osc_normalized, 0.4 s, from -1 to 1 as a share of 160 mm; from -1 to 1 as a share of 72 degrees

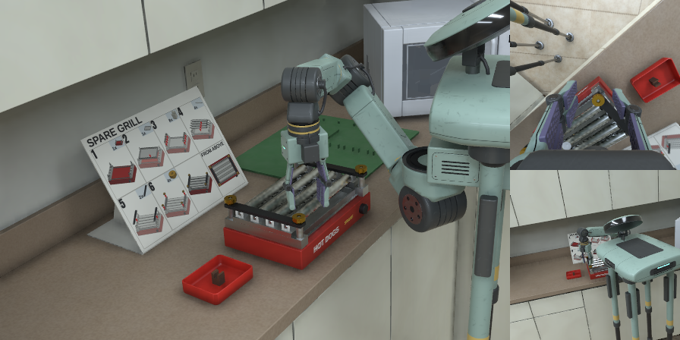R 458 168 190, 0 0 -100, 82 57 0, 55. Base. Camera 32 1466 894, 35 -84 -42, -93 -35 -7

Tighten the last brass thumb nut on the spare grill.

[-0.128, 0.127, 0.063, -0.001, -0.004, 0.172, 0.01, 0.000, 0.000, 0.000]
